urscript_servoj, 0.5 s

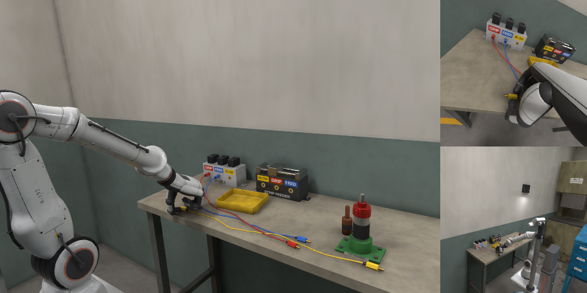R joints -2 -16 141 -12 19 29, 513 49 858, 8 24 -97, 94 -34 -1, 10, tips 24 44 155, 25 89 157, 9 61 105, -14 57 94, -31 56 85. Torso joints 365. Base. Camera -213 -705 1355, 77 59 -24, 59 -80 -8
servoj([-0.0406, -0.2799, 2.4529, -0.2131, 0.3349, 0.4985])
rq_move(235)
set_thumb([0.024, 0.044, 0.155])
set_index([0.025, 0.089, 0.157])
set_middle([0.009, 0.061, 0.105])
set_ring([-0.014, 0.057, 0.094])
set_little([-0.031, 0.056, 0.085])
set_torso([0.365])
set_base([0.000, 0.000, 0.0000])

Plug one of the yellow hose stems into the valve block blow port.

servoj([-0.0399, -0.2782, 2.4545, -0.2130, 0.3318, 0.4995])
rq_move(255)
set_thumb([0.024, 0.050, 0.155])
set_index([0.026, 0.080, 0.157])
set_middle([0.009, 0.062, 0.105])
set_little([-0.030, 0.056, 0.085])
set_base([0.000, 0.000, -0.0001])
